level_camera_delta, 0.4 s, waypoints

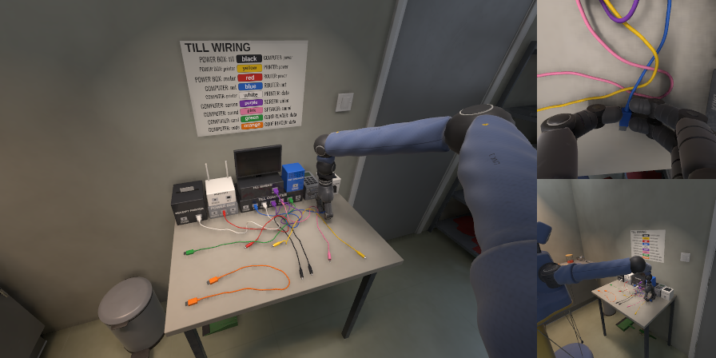R 267 695 782, 12 99 0, -7 0 100, 8, tips 0 -17 159, 15 13 160, -15 14 160. Base. Head -17 32. Camera 1501, 0 54 84, 100 0 0

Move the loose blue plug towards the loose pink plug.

R500500500500500500511t500495500i500508500m500507500 B500500500
